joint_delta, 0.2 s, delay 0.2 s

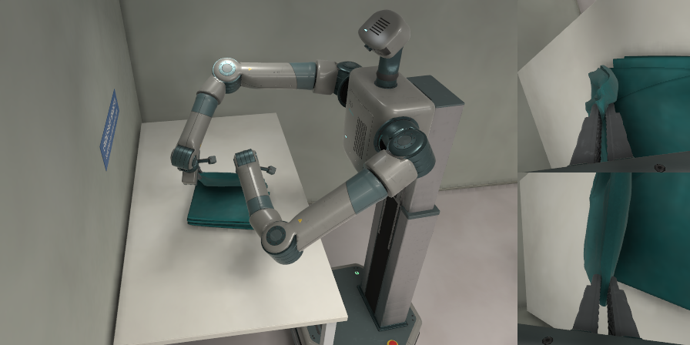R joints 96 14 -126 76 -85 97 -105, 638 -248 962, -18 -62 -76, 22 73 -65, 10. L joints 60 11 -78 105 75 -64 70, 440 -201 950, -18 -62 -76, 21 73 -65, 8. Torso joints 788. Base. Camera 693 1141 2007, -16 -78 -60, -98 21 -1

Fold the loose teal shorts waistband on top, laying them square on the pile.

R490481500480497502500495 L492516502500508506480496 B500500500
